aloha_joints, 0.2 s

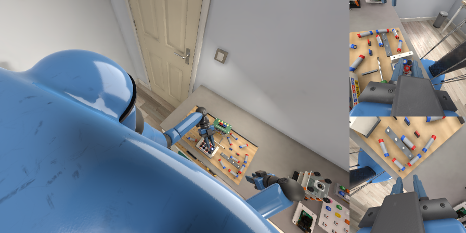R joints 19 -10 123 11 -109 -72, 373 -271 137, 12 16 -98, 84 -54 2, 30. L joints -7 8 81 54 -106 -103, 393 1 106, -38 -74 -55, -89 46 0, 25. Torso joints 766. Base. Camera 80 42 874, 36 32 -88, 66 -75 0
[-0.124, 0.132, 1.412, 0.948, -1.847, -1.798, 0.26, 0.327, -0.176, 2.147, 0.198, -1.897, -1.261, 0.32, 0.766, 0.000, 0.000, 0.000]

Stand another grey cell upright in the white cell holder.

[-0.032, 0.035, 1.625, 0.862, -1.869, -1.704, 0.31, 0.078, -0.188, 2.082, -0.023, -1.859, -1.277, 0.32, 0.766, 0.000, 0.000, 0.000]
